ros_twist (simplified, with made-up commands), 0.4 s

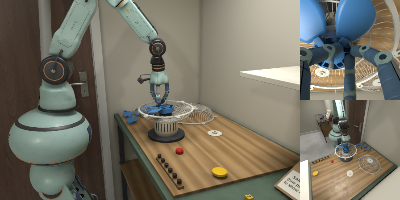R 420 -63 177, 5 8 -100, 46 89 9, 12, tips 0 -22 144, 9 5 146, -9 4 147. Base. Camera 18 -1115 494, 31 91 -27, 94 -33 -3

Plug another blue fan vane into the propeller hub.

twist: {linear: {x: -0.001, y: 0.001, z: 0.000}, angular: {x: 0.00, y: 0.00, z: 0.00}}
gripper: {position: 0.024}
thumb: {thumb_x: 0.000, thumb_y: -0.029, thumb_z: 0.008}
index: {index_x: 0.000, index_y: 0.000, index_z: 0.000}
middle: {middle_x: 0.000, middle_y: 0.000, middle_z: 0.000}
cmd_vel: {linear: {x: 0.000, y: 0.000}, angular: {z: 0.000}}
